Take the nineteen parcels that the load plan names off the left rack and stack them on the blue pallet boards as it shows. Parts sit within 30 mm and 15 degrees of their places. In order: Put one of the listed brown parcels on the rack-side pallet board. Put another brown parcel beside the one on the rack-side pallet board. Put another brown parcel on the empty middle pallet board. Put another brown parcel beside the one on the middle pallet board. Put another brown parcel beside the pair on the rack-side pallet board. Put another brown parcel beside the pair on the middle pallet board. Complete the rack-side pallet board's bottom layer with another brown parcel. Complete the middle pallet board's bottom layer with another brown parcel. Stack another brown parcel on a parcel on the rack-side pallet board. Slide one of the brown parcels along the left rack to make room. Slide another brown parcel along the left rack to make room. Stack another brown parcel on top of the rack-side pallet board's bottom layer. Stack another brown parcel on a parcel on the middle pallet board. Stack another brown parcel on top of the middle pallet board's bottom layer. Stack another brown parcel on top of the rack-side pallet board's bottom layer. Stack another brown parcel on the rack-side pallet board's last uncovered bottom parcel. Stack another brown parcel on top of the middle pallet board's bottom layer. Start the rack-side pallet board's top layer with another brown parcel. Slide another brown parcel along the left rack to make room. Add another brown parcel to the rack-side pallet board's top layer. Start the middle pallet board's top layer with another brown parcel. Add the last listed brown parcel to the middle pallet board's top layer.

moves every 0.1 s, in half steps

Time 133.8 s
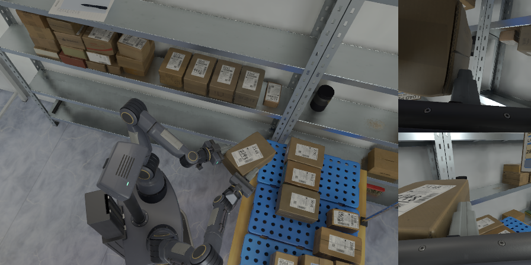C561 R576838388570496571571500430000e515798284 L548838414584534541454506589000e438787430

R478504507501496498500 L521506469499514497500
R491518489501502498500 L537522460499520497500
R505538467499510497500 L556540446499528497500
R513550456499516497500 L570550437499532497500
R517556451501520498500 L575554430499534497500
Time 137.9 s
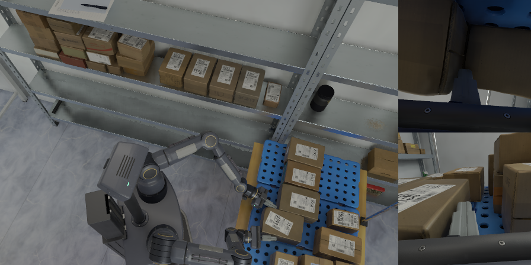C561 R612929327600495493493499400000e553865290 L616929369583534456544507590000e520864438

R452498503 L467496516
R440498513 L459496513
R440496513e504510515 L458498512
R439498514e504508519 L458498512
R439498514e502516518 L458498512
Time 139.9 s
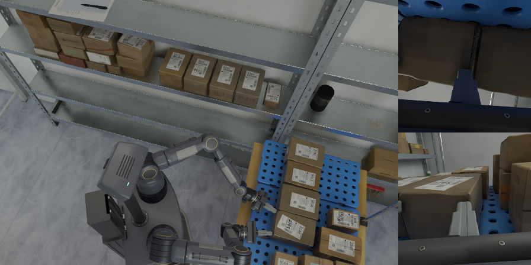C561 R608929334600495494494499400000e554867294 L616929363583533456545507589000e523864434

R492498502 L491498503
R452498513 L452498513
R423494520501500503500 L425494521e479474541
R425476517503496514500 L421476523e477458540
R443456509505490528500 L434456518500498500500e477448533
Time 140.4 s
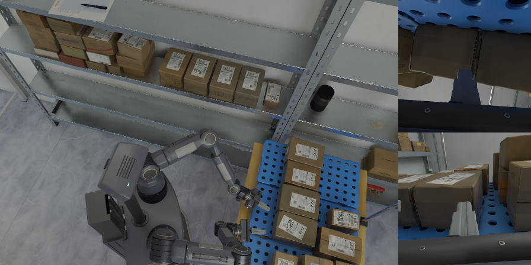C561 R598928337600499495495500400000e554866294 L605928366583534456544507589000e519858440

R453444502506488533500 L442444514501498498500e478436521
R450446502507488536500 L442446514503498499500e476436517
R452446503507488536500 L444444515
R453446504508488534500 L447446514500498500500
R466466503506492523500 L464466510
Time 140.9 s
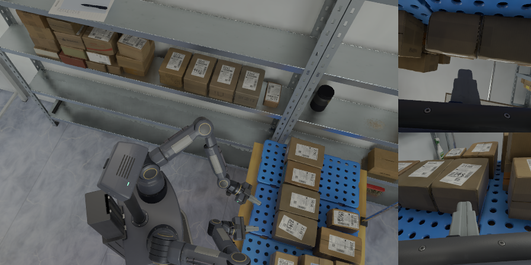C561 R586914337595530507505506400000e547840282 L591914370584534458543506590000e513841445

L487488505500498500500
L499498502
hold
R497494501499498497500 L497494501
R493476510499494497500 L487478513500496500500
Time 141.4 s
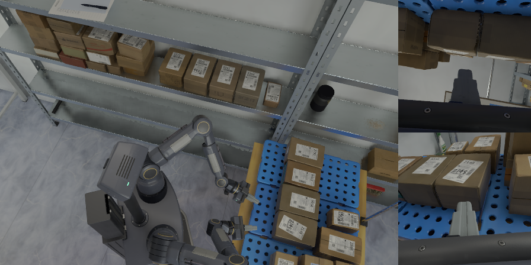C561 R584912337594534508506507400000e545837281 L589912370585534459542506591000e512839445

R490452522501490496500 L473454525500488500500
R481418538503484492500e469434506 L457424541500482500500
R477398545501482491500e457418502 L447404553500476500500
R475388551501478491500e443412495 L441394561499474502500
R475386554502478489500e435414492 L438390562499472502500
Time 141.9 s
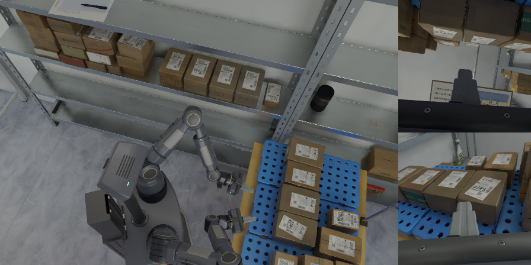C561 R580892347593528522521507402000e536820280 L579893381590534473526507596000e498818445

R474388552502478489500e431420491 L440392559499474502500
R474386552502478489500e423422488 L440392559500474500500
R474384552502476489500 L439390560500472500500
R474386552502476489500 L438392562500472500500
R474386552502476489500 L438390562499472502500
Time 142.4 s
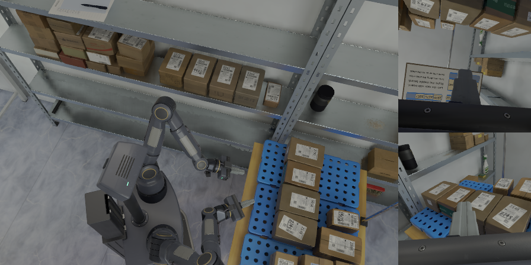C561 R574864360589519541540506409000e516801278 L564866397594535495503507600000e465793438

R474386552502478489500 L438390562499472502500
R472386551502478489500 L437392561499474502500
R472386551502476489500 L437392564500472500500
R473388550502476489500 L438392562500472500500
R474390548501478491500 L439394557499474502500
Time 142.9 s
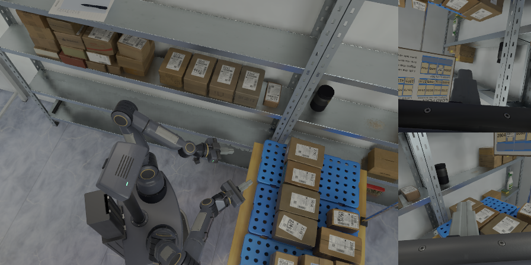C561 R567835373581511558558503419000e494791276 L548839413592535517479507598000e426788427

R477406540501482491500 L447414546499480502500
R481432531502486494500 L460438533499484502500
R490466518 L479468520
hold
R500498500
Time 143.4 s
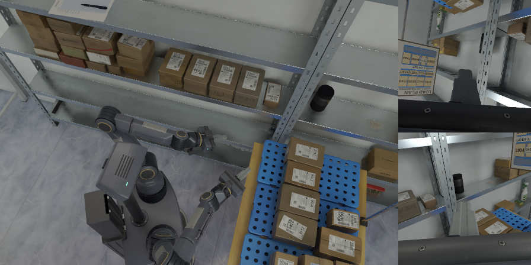C561 R564820380575507566566501425000e487788276 L540825421589537527468508595000e412791422

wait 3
R498500499
hold
hold
R498500499
hold
hold
B499502501
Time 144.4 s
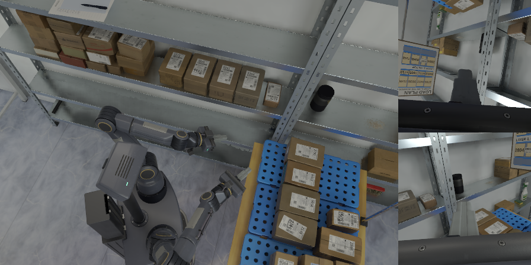C561 R564821380575507566566502425000e487788276 L540825421589537527468508594000e413791422

B497506505
B494513511
B491520517
B488527523
B485533528
